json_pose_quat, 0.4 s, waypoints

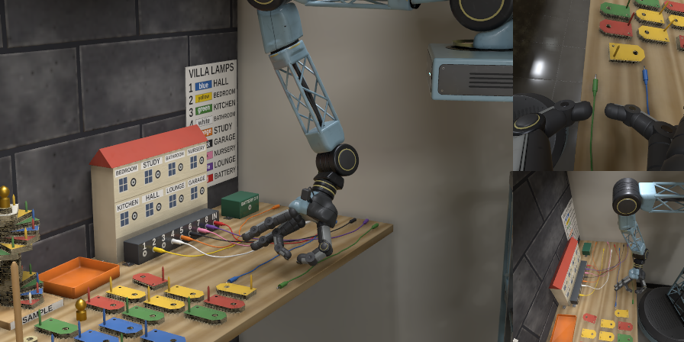R 468 -31 52, 32 57 -76, 92 -37 11, 16, tips 0 -21 158, 30 124 157, 0 19 160, -30 125 157. Base. Camera 234 1792 709, 17 -96 -23, -98 -17 0
{"arm": {"position": [0.468, -0.031, 0.052], "rotation": [0.149, -0.767, -0.540, -0.312], "gripper": 0.016, "thumb": [0.000, -0.021, 0.158], "index": [0.030, 0.124, 0.157], "middle": [0.000, 0.019, 0.160], "ring": [-0.030, 0.125, 0.157]}, "base": [0.000, 0.000, 0.000]}

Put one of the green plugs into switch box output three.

{"arm": {"position": [0.483, 0.008, 0.007], "rotation": [0.146, -0.773, -0.532, -0.314], "index": [0.030, 0.125, 0.157]}}
